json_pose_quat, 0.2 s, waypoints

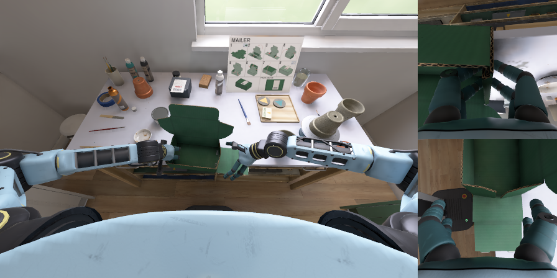R 347 -87 821, 7 57 -82, 99 -11 1, 112, tips 19 -76 125, 19 76 125, -19 74 126, -19 -75 126. L 399 181 788, 42 -8 -90, 11 99 -4, 5, tips 18 12 128, 19 -9 127, -19 -9 127, -19 11 128. Base. Head 1 59. Camera 117 0 1395, 51 1 -86, 1 -100 0
{"right": {"position": [0.347, -0.087, 0.821], "rotation": [0.199, -0.709, -0.637, -0.228], "gripper": 0.112, "thumb": [0.019, -0.076, 0.125], "index": [0.019, 0.076, 0.125], "middle": [-0.019, 0.074, 0.126], "ring": [-0.019, -0.075, 0.126]}, "left": {"position": [0.399, 0.181, 0.788], "rotation": [0.216, 0.050, 0.975, -0.030], "gripper": 0.005, "thumb": [0.018, 0.012, 0.128], "index": [0.019, -0.009, 0.127], "middle": [-0.019, -0.009, 0.127], "ring": [-0.019, 0.011, 0.128]}, "base": [0.000, 0.000, 0.000], "head": [0.013, 1.038]}

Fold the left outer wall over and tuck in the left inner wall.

{"right": {"position": [0.352, -0.060, 0.868], "rotation": [0.165, -0.620, -0.717, -0.273], "gripper": 0.099, "thumb": [0.019, -0.055, 0.131], "index": [0.019, 0.057, 0.131], "middle": [-0.019, 0.056, 0.131], "ring": [-0.019, -0.055, 0.131]}, "left": {"position": [0.400, 0.181, 0.784], "rotation": [0.213, 0.051, 0.975, -0.032], "gripper": 0.000, "thumb": [0.018, 0.009, 0.127], "index": [0.019, -0.005, 0.125], "middle": [-0.019, -0.003, 0.125], "ring": [-0.019, 0.003, 0.125]}, "head": [0.018, 1.037]}
